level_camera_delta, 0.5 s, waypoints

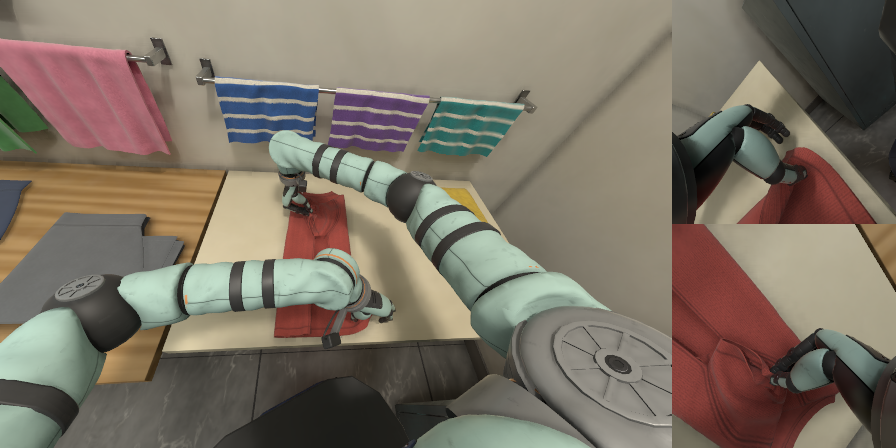R -31 492 431, 67 74 5, -74 67 -5, 0, tips 12 33 105, 18 41 105, 3 39 105. L 122 494 141, 0 100 0, -100 0 -7, 44, tips 12 -11 104, 18 -68 106, 3 -68 106. Base. Head -26 39. Camera 1265, 8 78 62, 99 -10 0

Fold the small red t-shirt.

R500500500500500500501t506533482i496478487m502489494 L499506501500500500490t501495500i500506500m501505500 B500500500
